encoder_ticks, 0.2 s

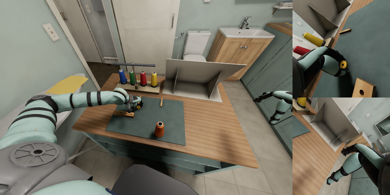R joints 102 95 -92 123 -121 60 -146, 488 -291 233, 0 0 -100, 99 15 0, 81, tips 13 -10 103, 18 89 104, 3 90 105. L joints 43 71 -55 114 61 -52 51, 481 246 21, 0 0 -100, -91 42 0, 22, tips 12 -22 105, 20 -56 106, 6 -57 105. Torso joints 234. Base. Camera 142 31 557, 61 27 -74, 36 -93 -5
3204,3130,1007,3447,677,2735,381,81,13,-10,103,18,89,104,3,90,105,2533,2855,1427,3341,2739,1451,2632,22,12,-22,105,20,-56,106,6,-57,105,234,0,0,2048

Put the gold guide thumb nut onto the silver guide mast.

3204,3130,1007,3447,677,2735,381,81,13,-10,103,18,89,104,3,90,105,2533,2855,1427,3341,2739,1451,2632,6,13,-28,104,20,-51,105,6,-52,104,234,0,0,2048
